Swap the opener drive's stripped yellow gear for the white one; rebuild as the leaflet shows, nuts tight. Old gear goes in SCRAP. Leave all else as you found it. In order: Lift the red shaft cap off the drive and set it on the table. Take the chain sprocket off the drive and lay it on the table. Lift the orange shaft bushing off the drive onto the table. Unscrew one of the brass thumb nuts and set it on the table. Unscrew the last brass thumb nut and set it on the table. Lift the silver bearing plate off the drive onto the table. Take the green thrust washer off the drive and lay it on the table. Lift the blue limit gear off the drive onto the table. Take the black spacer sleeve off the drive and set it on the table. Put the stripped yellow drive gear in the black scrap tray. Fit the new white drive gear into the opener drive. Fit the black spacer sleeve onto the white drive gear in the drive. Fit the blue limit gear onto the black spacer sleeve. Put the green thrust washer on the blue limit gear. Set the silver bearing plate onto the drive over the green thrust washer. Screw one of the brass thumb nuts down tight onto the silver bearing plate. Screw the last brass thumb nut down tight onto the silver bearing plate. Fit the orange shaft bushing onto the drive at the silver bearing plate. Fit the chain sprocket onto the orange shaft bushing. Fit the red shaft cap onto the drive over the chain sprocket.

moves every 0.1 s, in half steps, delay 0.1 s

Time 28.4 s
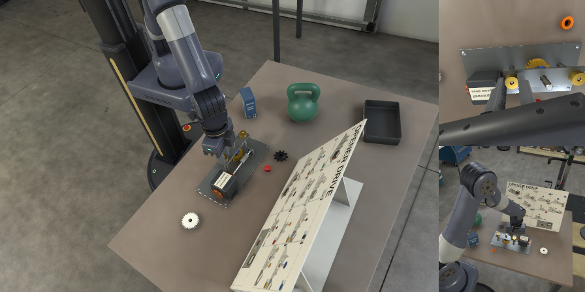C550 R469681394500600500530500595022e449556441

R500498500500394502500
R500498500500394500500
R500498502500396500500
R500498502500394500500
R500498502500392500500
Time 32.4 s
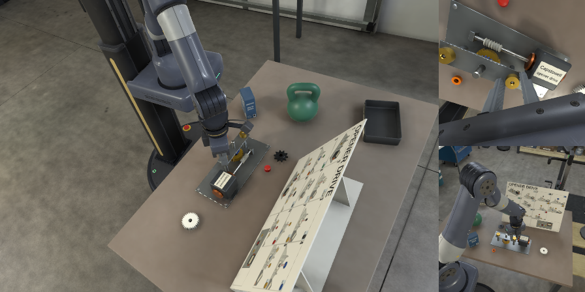C550 R469681394500600500498500400029e450556441

R498500502500614500500
R500500502500604500500
R500498500500564500500
R500498500500524500500
hold
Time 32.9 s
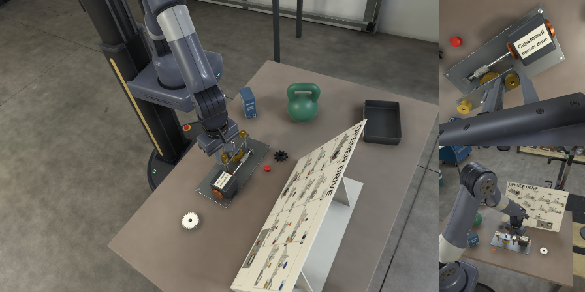C550 R469681394500600500420500440029e449556441

R500500502500500500471
hold
hold
hold
hold
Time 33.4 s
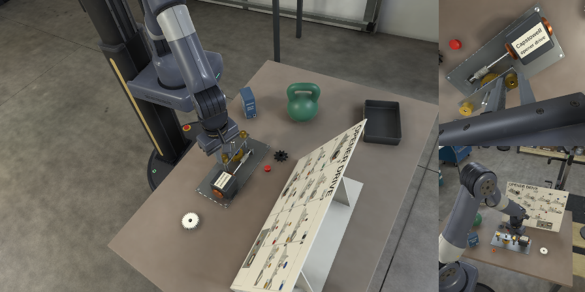C550 R469681394500600500419500442022e449556441

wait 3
R500500502
hold
hold
R500500502500452500500
R500500502500406500500
R500500502500390500500
R500500502500388500500
R500500502500388500500
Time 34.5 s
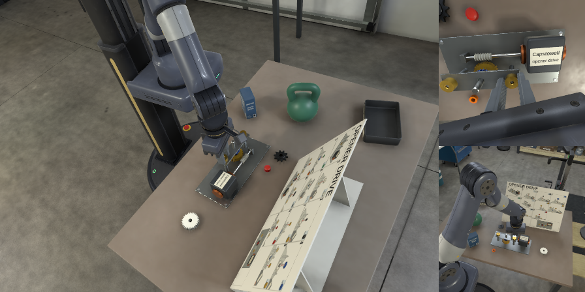C550 R469681394500600500470500405022e449556441

R500500502500386500500
R500500502500388500500
R500500502500390500500
R500500502500388500500
R500500502500388502500
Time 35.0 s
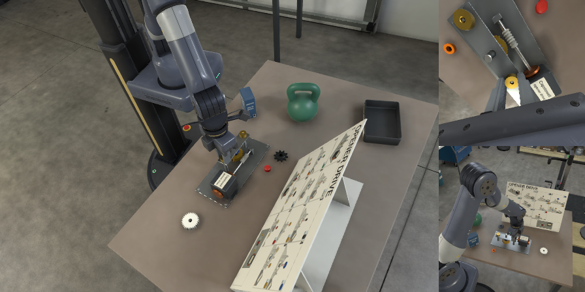C550 R469681393500600500567500426022e449556441

R500500502500386502500
R500500502500388500500
R500500502500388500500
R500500502500388500500
R500500502500388502500
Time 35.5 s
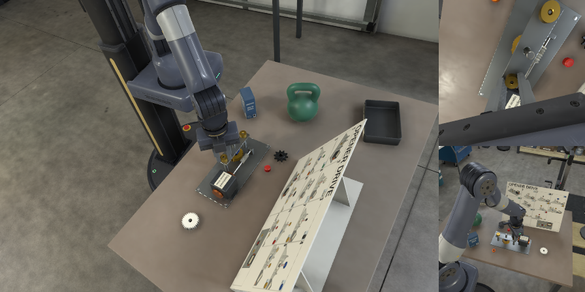C550 R469681393500600500598500521022e449556441

R500500502500388502500
R500500502500388502500
R500500502500388502500
R500500502500388502500
R500500502498388502500
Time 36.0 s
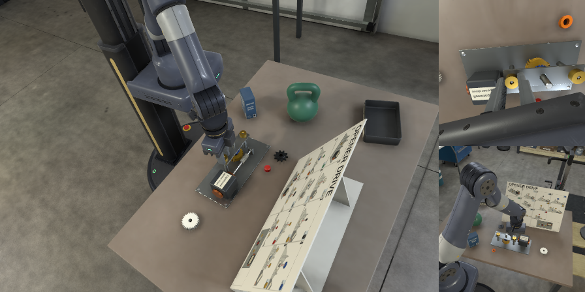C550 R469681394500600501531499595022e449556441

R500500502498388502500
R500500502500388500500
R500500502500388500500
R500500502500388500500
R500500502500388500500
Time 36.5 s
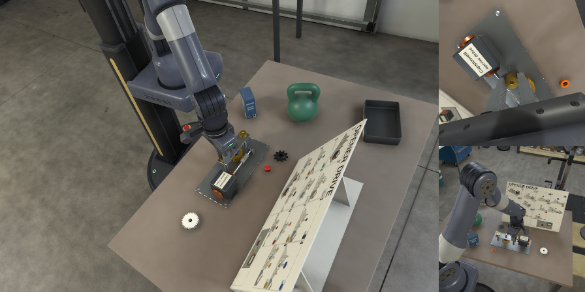C550 R469681394500600500433500574022e449556441

R500500502500388500500
R500500502500388500500
R500500502500396500510
R500500502498434500506
R500500500498476500500
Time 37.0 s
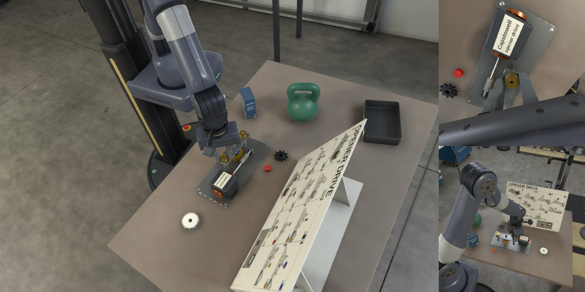C550 R469681394500600501401500486031e449556441

R500498500
R500498500500508500500
R500498500500548500500
R498498500500590500500
R498500502500608500500
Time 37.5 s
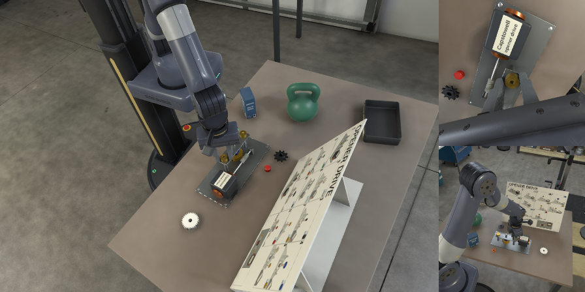C550 R469681394500600500400500505028e449556441

R500500502500610500500
R500500502500614500500
R500498500500612498500
R498498500500612498500
R498500500500612500500
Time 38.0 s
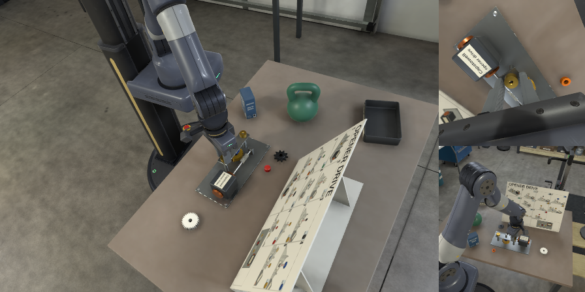C550 R469681394500600500453500588028e449556441

R500500500500614500500
R500500502500612500500
R500498502500612500500
R500498500500612500500
R500498500500612498500
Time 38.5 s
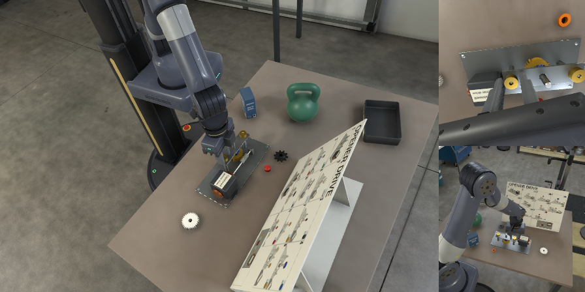C550 R469681394500600500553500585028e449556441

R500500502500614498500
R498500502500614500500
R500500500500612500500
R500500500500612500500
R500498500500612500500
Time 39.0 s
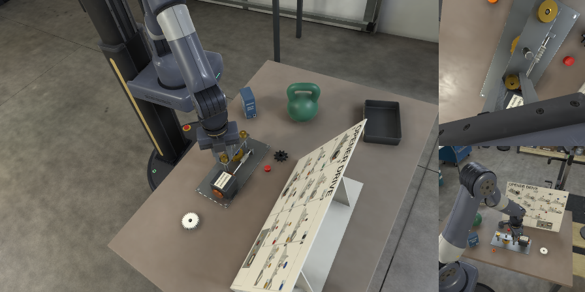C550 R469681394500600500600500497028e449556441

R500498500500614500500
R500500500498612500500
R498500502498610500500
R498500502500612498500
R500498500500612498500
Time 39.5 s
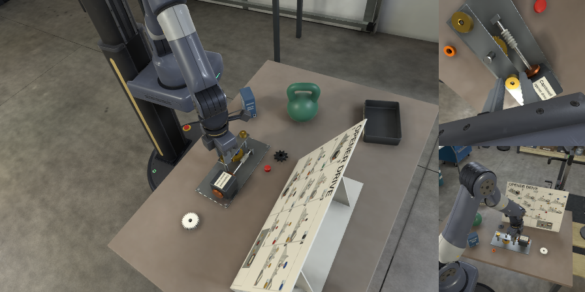C550 R469681394500600500548500412028e450556441

R500498500500614500500
R500498502500612500500
R500500502500612500500
R500500500498610500500
R500500500498604500500
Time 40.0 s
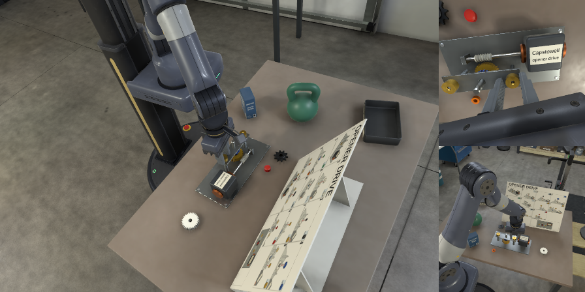C550 R469681394500600500448500415028e449556441

R498498502500566500500
hold
R500500500500504500500
R500500500500500500472
hold
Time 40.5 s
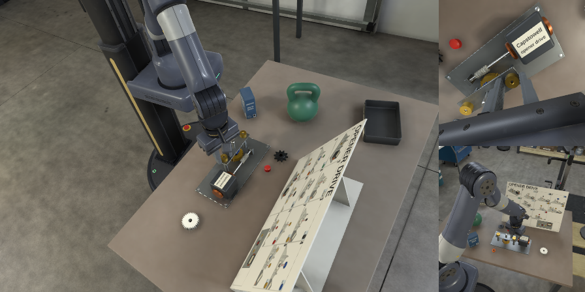C550 R469681394500600500419500442028e449556441

hold
hold
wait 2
R500498502500454500500
R500498502500408500500
R500498502500388500500
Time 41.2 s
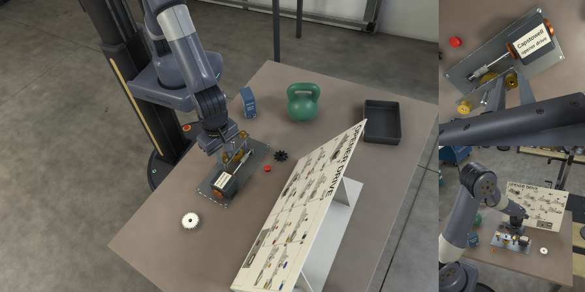C550 R469681394499600500421500439022e449556441

R500498502500388500500
R500498502500388500500
R502498502500386500500
R502498502500386500500
R502498502500386500500
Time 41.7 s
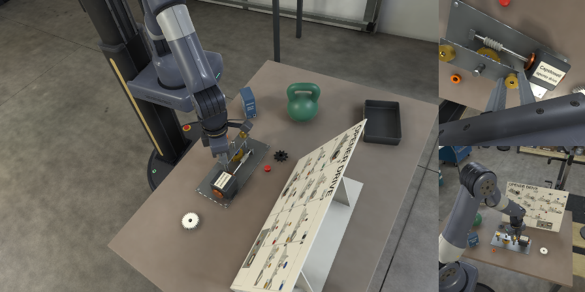C550 R469681393500600500521500402022e449556441

R502498502500386502500
R500498504500384502500
R500498504500388500500
R500498504500386500500
R500498504500386502500
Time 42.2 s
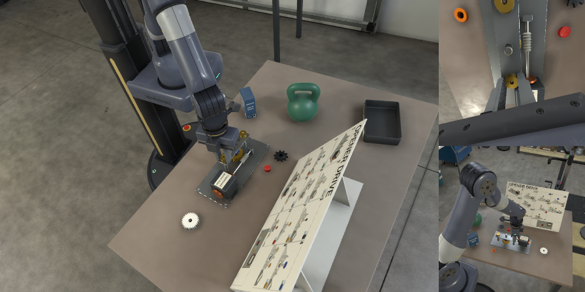C550 R469681393500600500595500469022e449556441

R500498504500388502500
R500498504500386502500
R500498504500386502500
R500498504500386502500
R500498504500388502500
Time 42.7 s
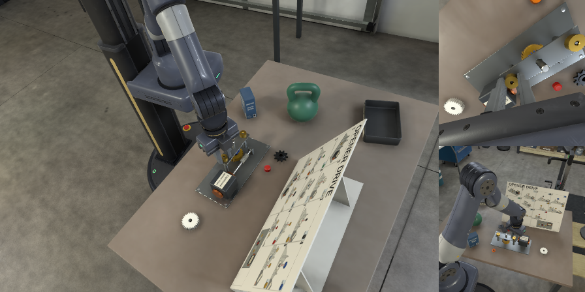C550 R469681393501600500574499567022e449556441

R500498504500386502500
R498498504498386504500
R498498502498388502500
R498498502500388502500
R498498502500386502500
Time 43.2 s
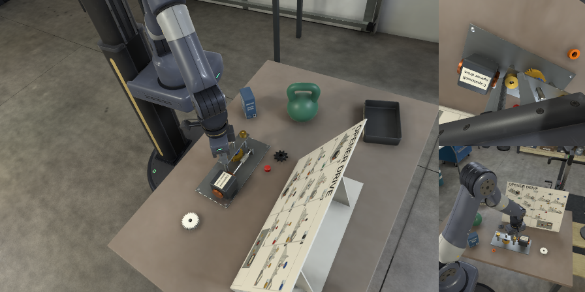C550 R469681394501600500480500598022e449556441

R500498502498388502500
R500498502498388502500
R500498502500386500500
R500498502500386500500
R500498502500394500510
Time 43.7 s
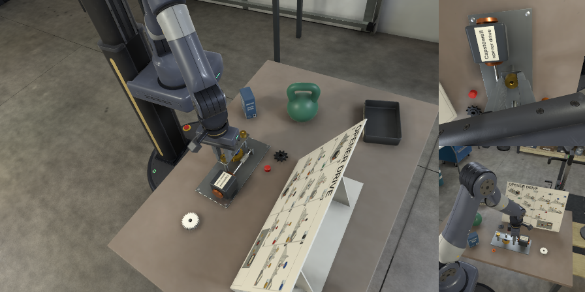C550 R469681394500600500405500532022e449556441

R500498502500436500506
R500498502500476500500
hold
R498500500500508500500
R498500500500548500500
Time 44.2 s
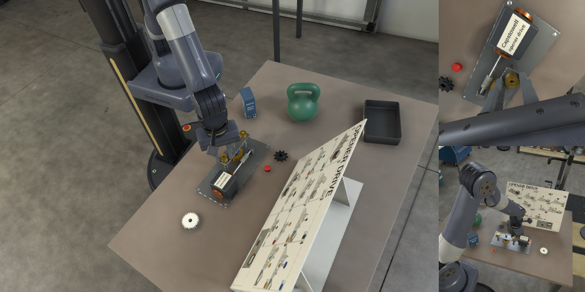C550 R469681394500600500402500481028e449556441

R500500500500590500500
R500498500500608500500
R500498500500612500500
R500500500500612500500
R500500502500612500500
